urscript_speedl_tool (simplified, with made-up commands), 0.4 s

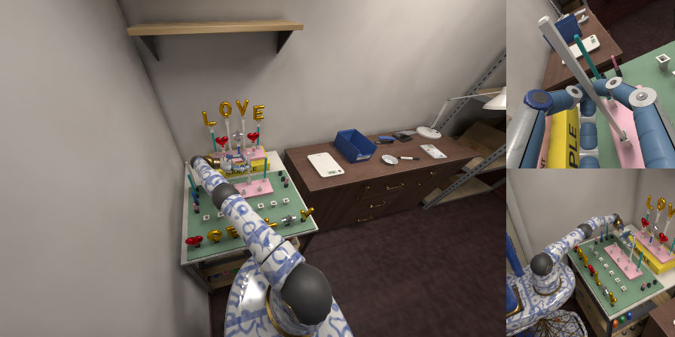R -27 617 645, 96 22 18, -7 80 -60, 2, tips 0 -9 145, 12 4 146, -5 0 143. Base. Head -14 45. Camera 813, 0 71 71, 100 0 0

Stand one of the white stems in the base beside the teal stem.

speedl(in_tool([-0.005, 0.009, 0.002, 0.00, 0.00, 0.00]), a=5)
rq_move(224)
set_thumb([0.000, 0.000, 0.000])
set_index([0.000, 0.000, 0.000])
set_middle([0.000, 0.000, 0.000])
set_base([0.000, 0.000, 0.000])
set_head([0.00, 0.00])
